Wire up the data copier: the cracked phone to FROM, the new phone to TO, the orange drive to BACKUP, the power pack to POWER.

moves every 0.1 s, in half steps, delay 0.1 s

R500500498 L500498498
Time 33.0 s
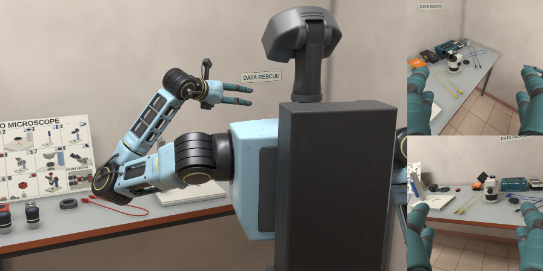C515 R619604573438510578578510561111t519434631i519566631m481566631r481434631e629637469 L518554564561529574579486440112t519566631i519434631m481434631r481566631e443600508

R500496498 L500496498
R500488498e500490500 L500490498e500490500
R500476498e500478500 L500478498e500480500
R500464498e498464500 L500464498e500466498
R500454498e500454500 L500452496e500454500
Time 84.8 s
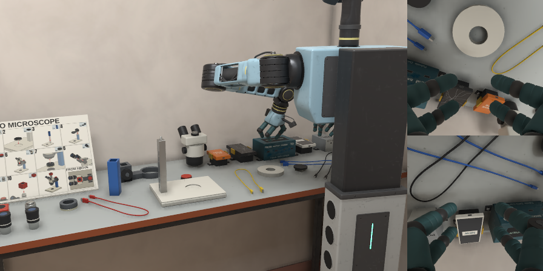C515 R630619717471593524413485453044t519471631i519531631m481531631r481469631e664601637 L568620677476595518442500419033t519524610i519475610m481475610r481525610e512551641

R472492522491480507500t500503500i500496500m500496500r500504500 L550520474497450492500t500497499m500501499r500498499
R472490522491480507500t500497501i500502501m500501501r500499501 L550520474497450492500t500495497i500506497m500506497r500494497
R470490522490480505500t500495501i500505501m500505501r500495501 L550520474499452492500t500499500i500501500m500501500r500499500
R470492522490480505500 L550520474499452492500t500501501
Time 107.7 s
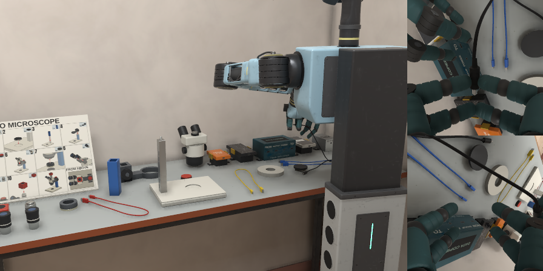C515 R608618709442573464457435438042t519471631i519529631m481529631r481471631e662588656 L590610702505584554484555418006t519510609i519489609m481494608r481507608e518548645

R486518481491498507500e504500502 L471552564521546494500
R483518483491498507500e502498502 L476572548521546492500
R481522482 L483586533521546492500
R481522482 L486592519519546491500
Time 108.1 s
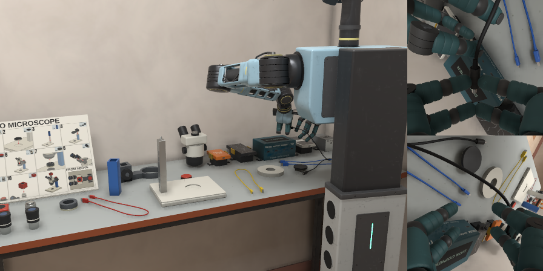C515 R605622706440569460460430441042t519471631i519529631m481529631r481471631e662588655 L587620712523577560466564431003t519509608i519490608m481494608r481507608e513552641

R483518485 L489580509517540491500t500498499i500504498m500503498r500497498
R487514489 L494562504513530493500t500498499i500503499m500504498r500496498
L496538500506518495500
L500520498m500504498r500496498
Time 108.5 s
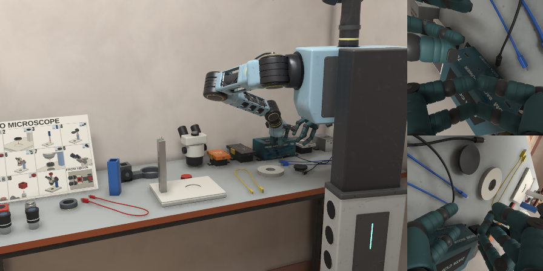C515 R603624705439568459460430441042t519471631i519529631m481529631r481471631e661589654 L585631714537571560456570444000t519507607i519493607m481494608r481506608e511558638

R500500496 Li500502500
hold
Lt500499500
Lt500500501i500499501m500502499r500498499
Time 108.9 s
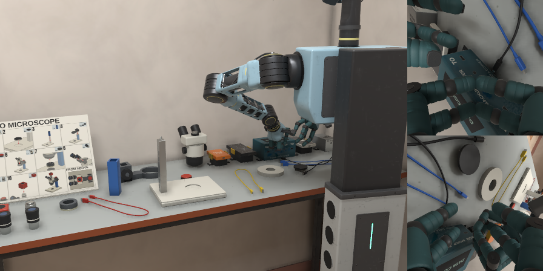C515 R602625704439568459460430441042t519471631i519529631m481529631r481471631e661589654 L585632714539571559456571444000t519507608i519494607m481494608r481506608e511558638

hold
hold
Lt500499499i500501499m500503498r500497498
L500498498t500498498i500503498m500504497r500496497
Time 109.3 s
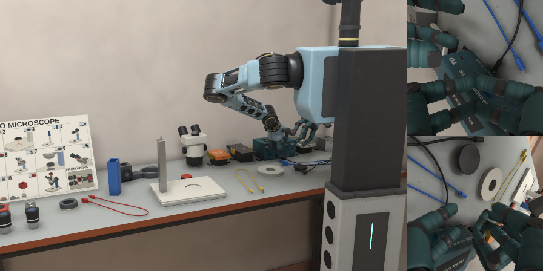C515 R602625704439568459460430441042t519471631i519529631m481529631r481471631e661589654 L585632714538571559456571444000t519507608i519493608m481494609r481507609e511558638

R502496502502500498500 L500490496500496502500i500502498m500502497r500497497
R505494510504500496500 L502474494496488504500t500505500i500495500m500495499r500505499
R508488521508502495500 L505454492492478505500t500513502i500487502m500485501r500514501
R514484531513502491500 L509432489487468507500t500515502i500485502m500483501r500517501
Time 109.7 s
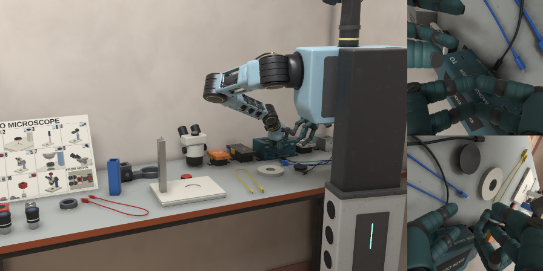C515 R603624705440569460459431440042t519471631i519529631m481529631r481471631e661589655 L585630713536572560458569442002t519509608i519491607m481492608r481509608e511557638

R515480537515502489500 L511420485485460509500r500513501
R517480541517502487500 L514414477481456509500t500505500e520462528
R517480543517504487500 L517420465481454507500i500497500r500502500e526464530
R517480543517504487500 L524430450479454506500
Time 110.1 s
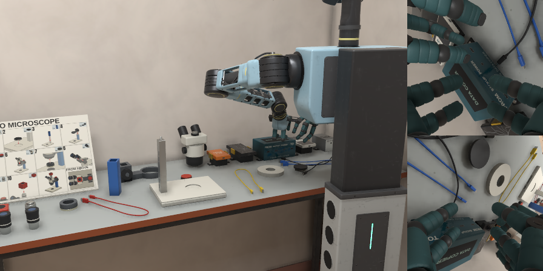C515 R605622712444576467455438436042t519471631i519529631m481529631r481471631e662585659 L587617711520578559469562428028t519523609i519478609m481477609r481523609e513552641

R517478543515504487500 L529448436480454504500m500501500r500499500
R515480541515504485500 L534466425480454504500
R515478543517504485500 L537482419480454502500
R515480543517504485500 L537492417480454502500
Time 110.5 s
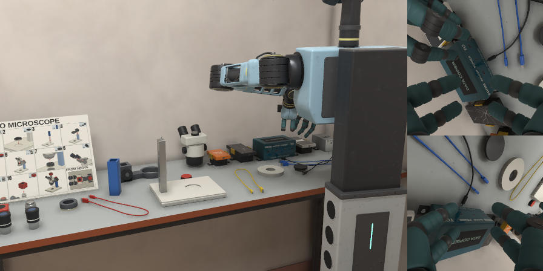C515 R608618721450583476448449431042t519471631i519529631m481529631r481471631e662581662 L591609699502586552490552415029t519523609i519477609m481477609r481523609e519550646

R517480543517502487500 L537496415480454500500e554512526
R517480543515504487500 L537498415478454498500e554510524
R515480539515504487500 L537498415478454496500
R512484531513504489500 L537500417480454496500
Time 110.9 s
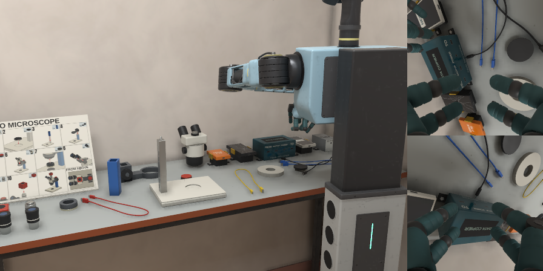C515 R610616727456588483444458428042t519471631i519529631m481529631r481471631e662576666 L596609687491590542510543410029t519523609i519477609m481478609r481522609e527552650

R508488521509502493500 L535502417480454494500
L535504417480454494500
R502496502502500498500 L533512418481454492500
L533522420481456490500e534526503
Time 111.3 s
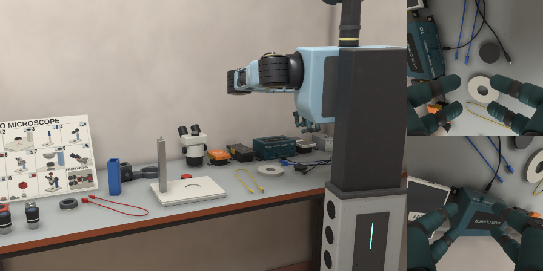C515 R612614731459590487442464427042t519471631i519529631m481529631r481471631e662574667 L602609673485595529535532412029t519523609i519477609m481478609r481522609e535557651

L528536428483456489500e526518502
L523552438483454489500e518522497
L518564449485454487500
L513576461485454487500
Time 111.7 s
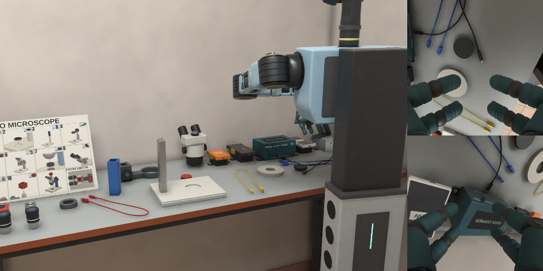C515 R612614731459591488442464427042t519471631i519529631m481529631r481471631e662575667 L606616662485598516558521421029t519523609i519477609m481478609r481522609e539561651

L510580473487456485500
L506586480487456483500
L503586486487456483500
L501588488489454481500
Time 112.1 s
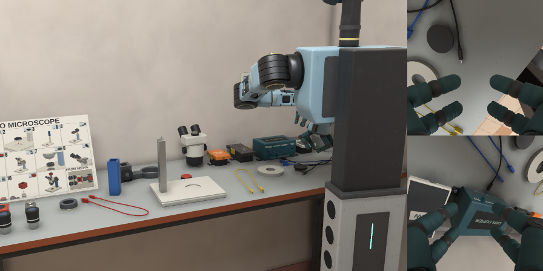C515 R612614731459591488442464427042t519471631i519529631m481529631r481471631e662574667 L608631657492600503580509440029t519523609i519477609m481478609r481522609e537571646

L501582490491460483500
L499574492495472488500
L500556494498484494500
L500534496
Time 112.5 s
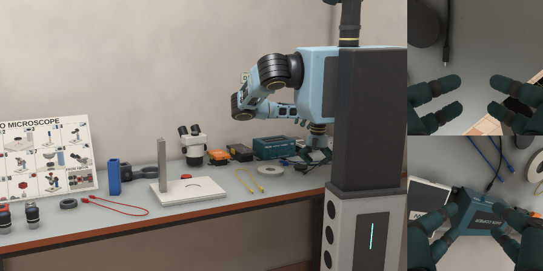C515 R612614731459591488442464427042t519471631i519529631m481529631r481471631e662574667 L608644656499600498590500456029t519523609i519477609m481478609r481522609e535578641

hold
hold
hold
hold
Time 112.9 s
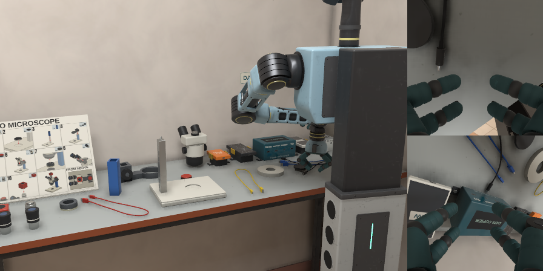C515 R612614731459591488442464427042t519471631i519529631m481529631r481471631e662574667 L609646656499600498590500457029t519523609i519477609m481478609r481522609e536578641

L474478518500514500500
L451466538500528500500
L438482549500536500500
L444514546500536500500
L464526529500524500500
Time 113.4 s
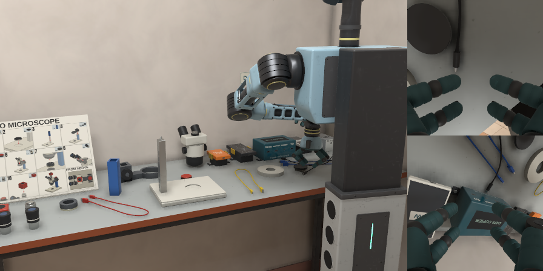C515 R612614731459591488442464427042t519471631i519529631m481529631r481471631e662574667 L602642662499600499583500445029t519523609i519477609m481478609r481522609e530574641

L481518512500514500500
hold
hold
hold
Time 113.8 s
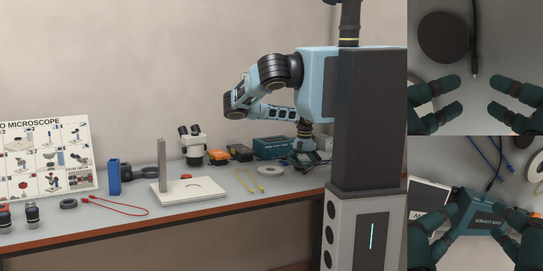C515 R612614731459591488442464427042t519471631i519529631m481529631r481471631e662575667 L598646664499600498578500438029t519523609i519477609m481478609r481522609e528574641

L500508498t500495500i500505500m500504500r500496500
L500518498t500498499i500503499m500503499r500497499
L500528498t500496500i500504500m500504500r500496500
L500530498t500498499i500502499m500502499r500497499
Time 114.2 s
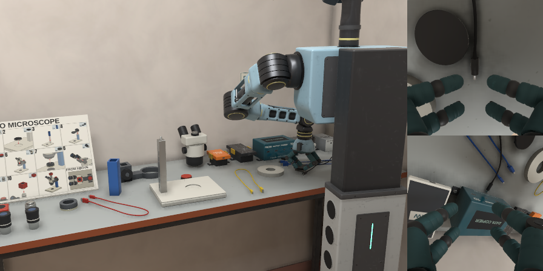C515 R612614731459591488442464427042t519471631i519529631m481529631r481471631e662574667 L598649664499600498578500438022t519519609i519481609m481481609r481519609e529575640

L498532498t500500501i500500501m500500501r500500501
L498530498t500498499i500503499m500503499r500497499
L500526498t500499500i500501500m500501500r500500501
L500520498
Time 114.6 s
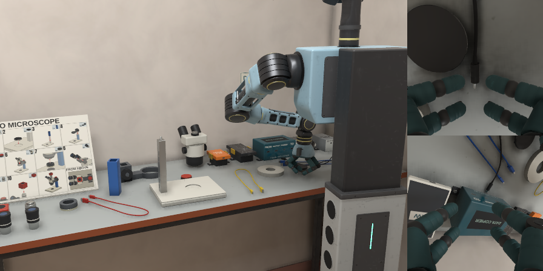C515 R612614731459591488442464427042t519471631i519529631m481529631r481471631e662575667 L598653664499600498578500438019t519518609i519483609m481483608r481517609e530577639

Lm500499501
hold
hold
Lr500500499
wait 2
L500500498
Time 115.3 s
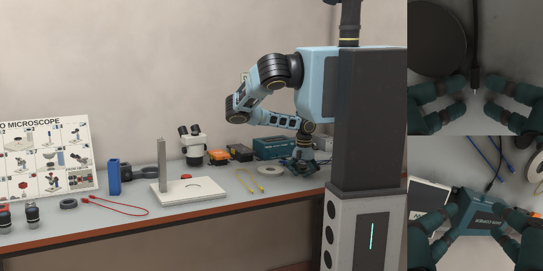C515 R612614731459591488442464427042t519471631i519529631m481529631r481471631e662574667 L598655664499600498578500438019t519517609i519483609m481482609r481518609e530578639

hold
L500502498
L500502498
L500502498
L500502498t500501501
hold
Li500499501
R500498498
hold
Lt500496501i500504501m500505500r500495501
hold
Lt500495500i500505500m500505500r500495500
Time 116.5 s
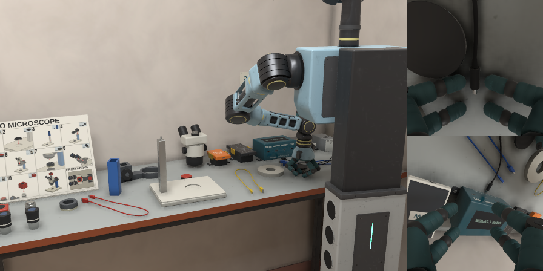C515 R612614731459591488442464427042t519471631i519529631m481529631r481471631e662574667 L598655664499600499578500438014t519515609i519485609m481485609r481515609e530578639

Lt500495500i500505500m500505500r500495500
Lt500495500i500505500m500505500r500495500
Lt500499500i500500501m500505500r500495500
Lt500501500i500499500m500505500r500495500
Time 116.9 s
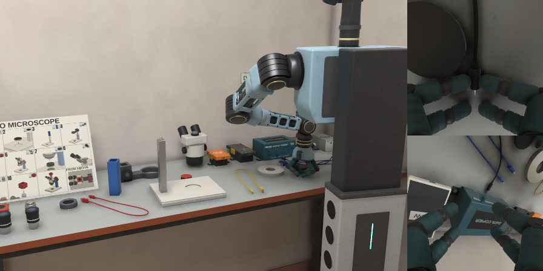C515 R612614731459591488442464427042t519471631i519529631m481529631r481471631e662574667 L598655664499600499578500438006t519511609i519488609m481490609r481509609e530578639

Lm500505500r500495500
Lt500499499i500502499m500501499r500499499
Lt500497499i500504498m500502497r500498497
Lt500496498i500506497m500503496r500497496
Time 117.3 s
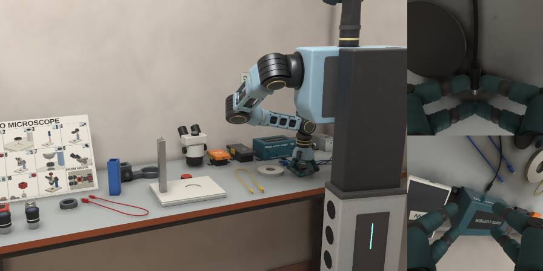C515 R612614731459591488442464427042t519471631i519529631m481529631r481471631e662574667 L598655664499600499578500438007t519511609i519488609m481493609r481507609e530578639

Lm500503497r500497497
hold
hold
L500492498
L500484498
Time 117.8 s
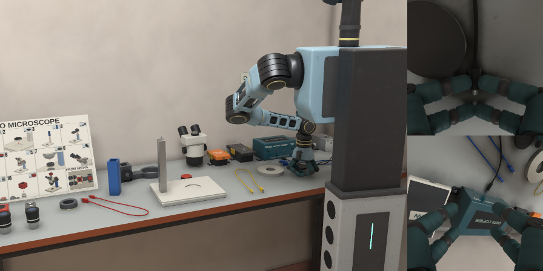C515 R612614731459591488442464427042t519471631i519529631m481529631r481471631e662574667 L598655664499600498578500438005t519510608i519489608m481494607r481506607e530578639

L500470500500502500500
L498460502502504502500
R499500492498500502500 L498448504505516506500
R499500484498500504500 L498440504509528511500
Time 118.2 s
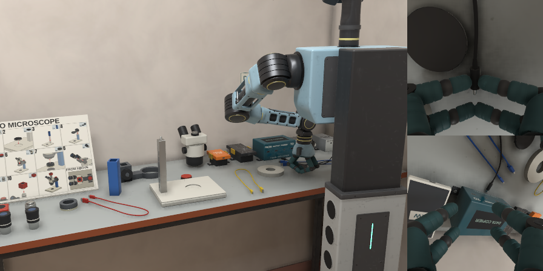C515 R612614731459590488442464427042t519471631i519529631m481529631r481471631e662574667 L598649665498600499577501436005t519510608i519489608m481494607r481506607e529576640

R498502476494498505500 L500434504513538515500
R498502470491498507500 L500432504515542517500
R497502468491498509500 L499432508517544517500e506456529
R495504465489498509500 L497434512517544515500e504454526
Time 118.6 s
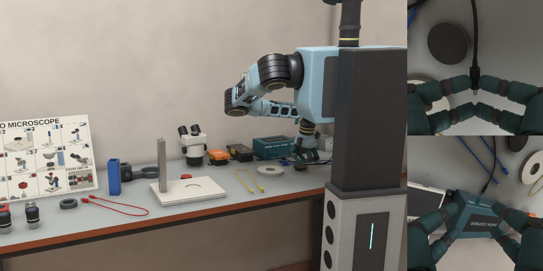C515 R611615727456588484444459428042t519471631i519529631m481529631r481471631e663577665 L598638666491599509560513421005t519510608i519489608m481494607r481506607e530570644

R495504465489498509500 L494438520517544513500e498452524
R495504465489498509500 L492442529517544511500
R495502465489498509500 L487452539519544512500
R495502465489498509500 L484462549519544510500
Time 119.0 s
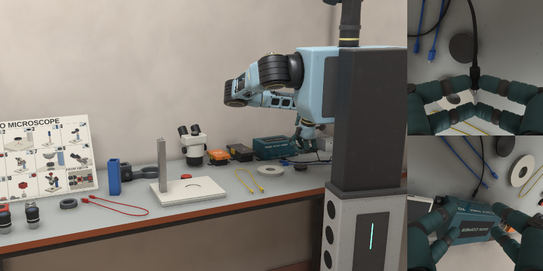C515 R610615721451584478447451431042t519471631i519529631m481529631r481471631e663581663 L596628672488596523534526410005t519510608i519489608m481494607r481506607e529563647

R495504465489498509500 L484474555521544510500
R495504465489498509500 L481484559521542508500
R497504468489498509500 L481492563522542506500
R497504466489498509500 L481496563524544504500
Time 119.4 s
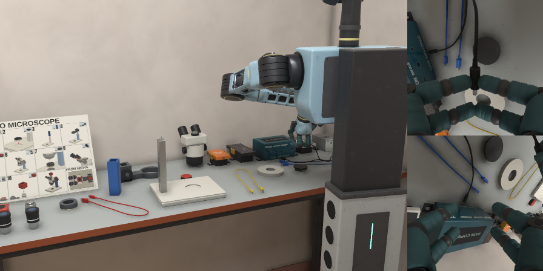C515 R609616716447580472451444433042t519471631i519529631m481529631r481471631e664584660 L593625682491593537511538408005t519510608i519489608m481494607r481506607e526558647

R495504465489498509500 L479498562524544502500e469478489
R493506467489498509500 L479498562524544502500e463476487
R490508469489498509500 L479498562522544500500e463478485
R490512469489498509500 L479500562522544498500e461484481
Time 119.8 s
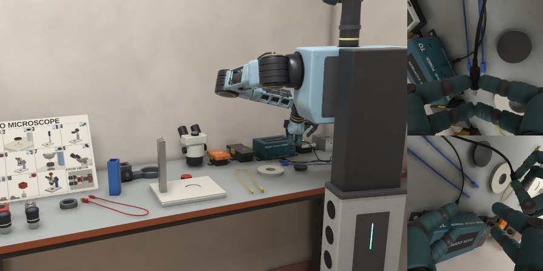C515 R608617711443576467454438436042t519471631i519529631m481529631r481471631e664587658 L590625693501587549488549414005t519510608i519489608m481494607r481506607e521554646

R488514471489498509500 L479500564522544496500e462488479
R486516475489498509500 L479500564523544494500e466490479
R484518479489498509500 L479500564523544494500e468490479
R482520480489498509500 L479504562523544492500
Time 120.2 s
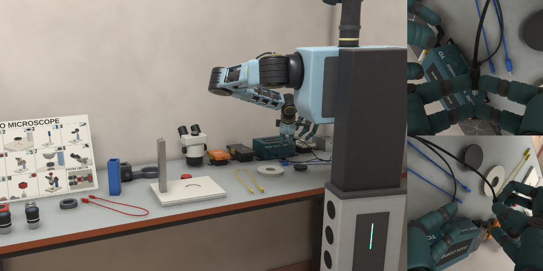C515 R606620707440571462458433440042t519471631i519529631m481529631r481471631e663589656 L588625703515581557471558424005t519510608i519489608m481494607r481506607e515552642

R479522482 L479516559521544490500
R477524482 L480528551521542490500
R481522484 L485534537517536491500
R485516487 L490532521513528493500
